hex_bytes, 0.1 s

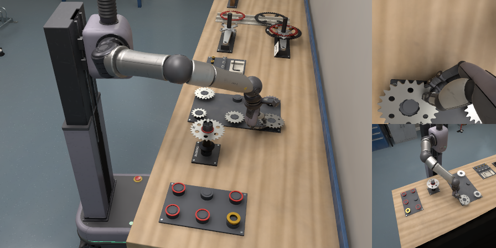R 296 893 1140, 64 64 44, -53 77 -36, 0, tips 12 32 104, 20 44 105, 5 44 105, -8 34 50. Base. Camera 916, 0 62 79, 100 0 0

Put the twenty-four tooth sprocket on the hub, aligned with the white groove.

8007E47E69217F9808FFF80080E7F38017F27FE8017F37F380080D7F7800800800
